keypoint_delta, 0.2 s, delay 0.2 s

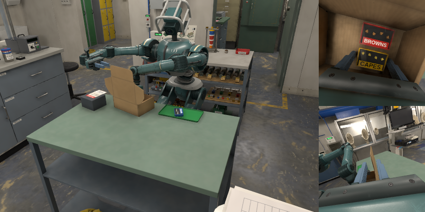R -338 429 1398, 77 1 -63, -63 4 -77, 28. L -188 686 1412, -13 98 -18, -77 1 63, 91. Base. Camera 706, -1 45 89, 100 3 0

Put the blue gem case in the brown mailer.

R500500500 L504415495502501497504499500
